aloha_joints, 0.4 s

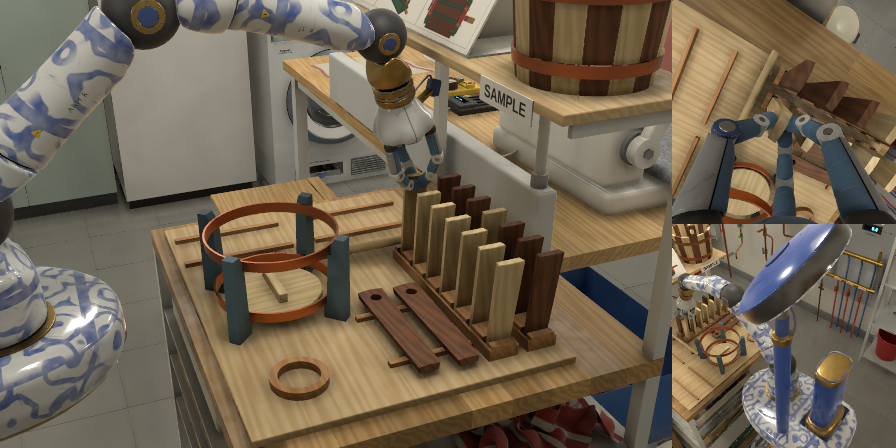R joints 0 41 1 67 6 55 88, 701 25 1059, 29 10 -95, -1 -99 -11, 6, tips 0 -17 146, 5 5 145, -6 5 145. Torso joints 573. Base. Camera 171 -1031 1565, 31 84 -44, 93 -36 -2
[0.008, 0.713, 0.013, 1.175, 0.111, 0.956, 1.543, 0.04, 0.000, -0.017, 0.146, 0.005, 0.005, 0.145, -0.006, 0.005, 0.145, 0.573, 0.000, 0.000, 0.000]

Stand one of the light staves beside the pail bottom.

[0.059, 0.639, 0.079, 1.219, 0.098, 1.030, 1.301, 0.00, 0.000, -0.001, 0.138, -0.009, -0.008, 0.134, 0.008, -0.007, 0.134, 0.573, 0.000, 0.000, 0.000]
